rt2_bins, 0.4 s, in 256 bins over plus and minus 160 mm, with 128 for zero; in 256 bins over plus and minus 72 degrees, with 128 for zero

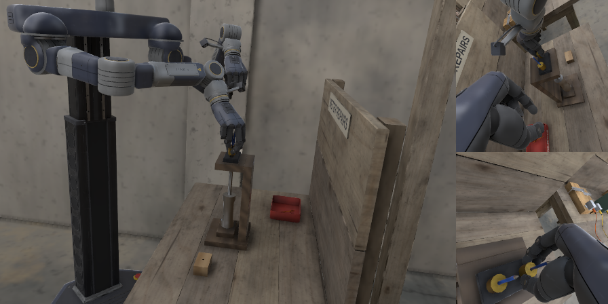R 511 162 311, 0 1 -100, 99 -13 0, 13, tips 14 32 124, 23 59 125, 6 61 125, -10 41 57, -22 41 52. L 312 327 433, 0 0 -100, -86 51 0, 6, tips 15 -32 124, 15 -61 125, 6 -44 74, -9 -40 66, -22 -39 59. Base. Camera 1285 -613 642, -68 67 -30, 68 73 6

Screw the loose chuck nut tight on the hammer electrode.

0 128 128 128 128 128 92 211 126 113 132 129 135 130 128 136 131 128 128 129 128 128 128 128 128 128 128 128 128 240 128 128 128 128 128 128 128 128 128 128 128 128 128 128 128 128 128 128
